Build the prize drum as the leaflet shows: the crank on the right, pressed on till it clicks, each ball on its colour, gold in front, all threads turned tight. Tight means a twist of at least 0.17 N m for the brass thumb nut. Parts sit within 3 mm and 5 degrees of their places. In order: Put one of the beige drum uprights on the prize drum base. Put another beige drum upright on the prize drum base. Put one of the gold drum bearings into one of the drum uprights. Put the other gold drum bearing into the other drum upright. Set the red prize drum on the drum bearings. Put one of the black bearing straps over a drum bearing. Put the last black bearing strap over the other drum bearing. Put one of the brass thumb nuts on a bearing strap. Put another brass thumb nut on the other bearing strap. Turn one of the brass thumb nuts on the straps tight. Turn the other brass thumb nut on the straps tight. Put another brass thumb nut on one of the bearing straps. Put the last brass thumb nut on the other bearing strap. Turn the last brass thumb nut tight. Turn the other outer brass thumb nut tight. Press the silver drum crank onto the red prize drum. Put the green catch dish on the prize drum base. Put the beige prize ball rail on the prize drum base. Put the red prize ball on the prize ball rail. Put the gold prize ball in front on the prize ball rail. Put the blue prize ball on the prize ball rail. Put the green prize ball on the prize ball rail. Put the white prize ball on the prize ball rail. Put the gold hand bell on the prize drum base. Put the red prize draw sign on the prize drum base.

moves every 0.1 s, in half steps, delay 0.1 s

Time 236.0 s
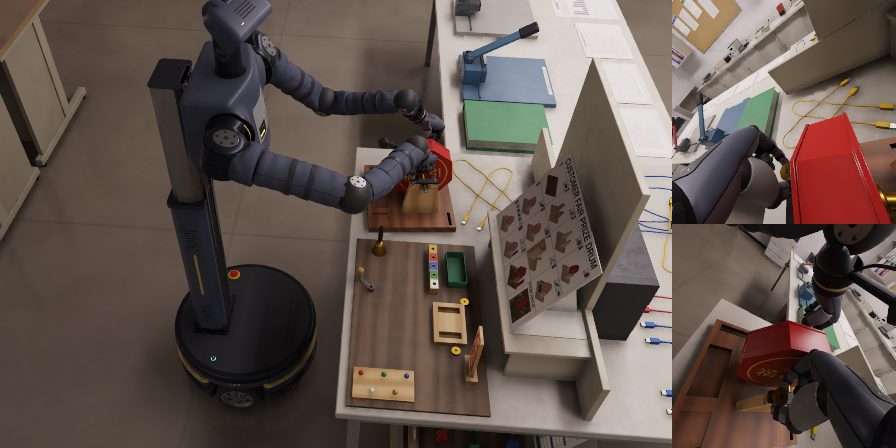C546 R563834630500600498543501590009t515528624i516561625m506543571r491540562l479539557e512771543 L579834668499600501407500464009t516471624i515438625m507456571r490460563l479461557e491814699

R500500500500576500500m500500497r500500497l501501498e486558507 L499500498498576501500m500500497r500500497
R499500498500586500500m500500497l500500498 L497500499497586499500m500500497r500499497l500500498
R500500500500594500500m500500497r499501497l500500498 L498498501497592499500
R500500500500596500500 L498498501498594501500m500500497r500499498l500499498
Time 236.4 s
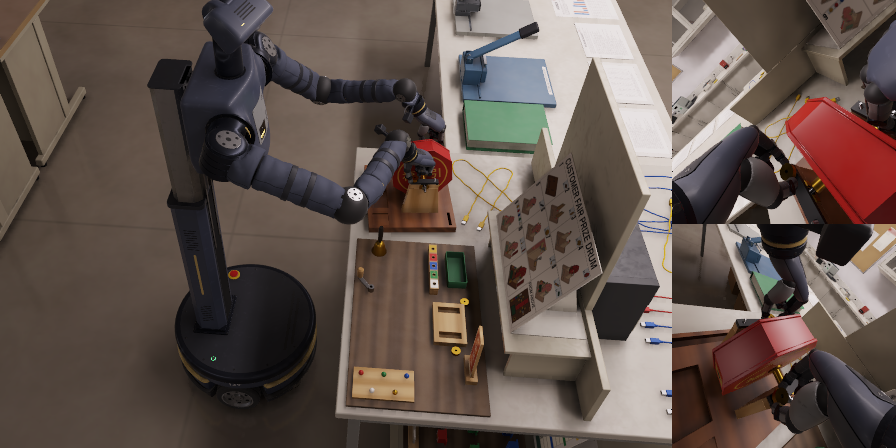C546 R563834630500600500586500552009t514529624i516562625m506544567r491540559l479540554e509780543 L579834667499600501402499522009t516471624i515438626m507456568r490460559l479461554e489810710

R498500501498596501500t504513497m500500497l500501498 L498500501498594501500
R497502499498596501500e505498583 L500498500498594501500t499488497m500500497r500499499l500499499
R497500499498596501500i501488496m500501498r500501499l500501499e505484590 L500498500498594501500
R497502499496594501500e501480596 L499498498498594501500
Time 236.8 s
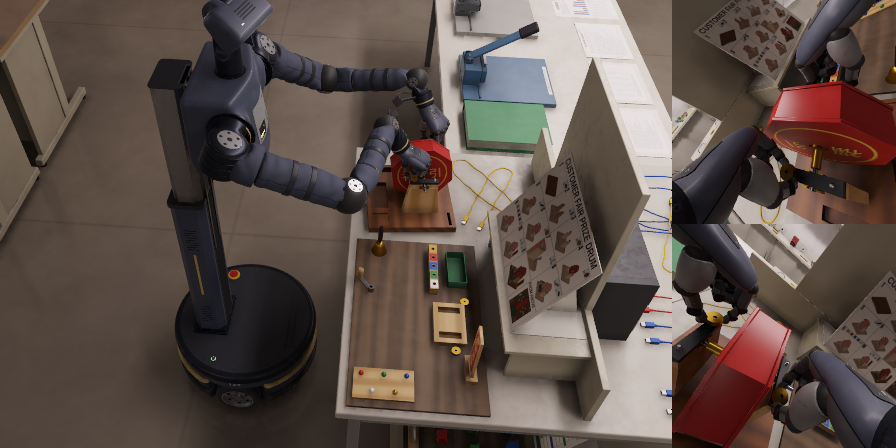C546 R563834630500600501598500482009t514529624i516562625m506544564r490541557l479541552e510783558 L578834668499600501441499581009t516471624i515438626m507456564r490459557l479460552e494802713

R497500499496570501500e500478575 L499498498498570501500t499487497m500499499r499499499l500499499
R497500499498532501500r500501499 L499498498498530501500
L499498498500506500500
hold
